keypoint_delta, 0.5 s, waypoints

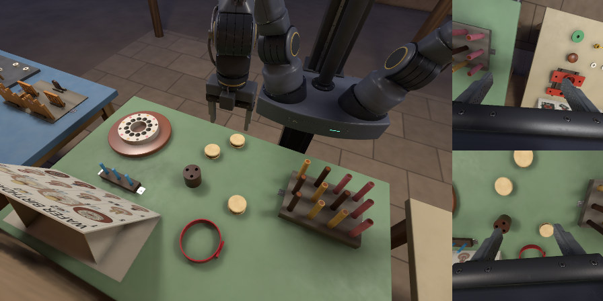R 22 412 429, 0 100 1, 96 0 -28, 82. L 583 355 231, 0 100 0, 96 0 -28, 110. Base. Camera 659, 2 78 62, 100 -3 0

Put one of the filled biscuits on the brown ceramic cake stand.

R514592428500501498500501498 L500500500 B500500500
